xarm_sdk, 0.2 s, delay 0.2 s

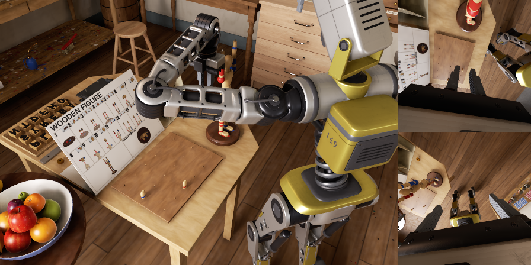R 392 -94 546, 0 0 -100, 0 -100 0, 110. L 308 313 357, 0 0 -100, -76 -65 0, 23. Base. Camera -551 577 983, 70 -20 -68, -27 -96 0
right.set_servo_cartesian([392.4, -93.8, 545.7, -179.9, 0.0, 0.0])
right.set_gripper_position(850)
left.set_servo_cartesian([307.8, 312.9, 356.9, 179.8, -0.2, -49.1])
left.set_gripper_position(176)
base.move(0.0, 0.0, 0.0)

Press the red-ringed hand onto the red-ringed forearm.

right.set_servo_cartesian([392.4, -93.9, 545.7, -180.0, 0.0, -0.1])
left.set_servo_cartesian([268.6, 348.1, 271.1, 179.8, -0.1, -49.7])
base.move(-0.2, 0.0, 0.0)
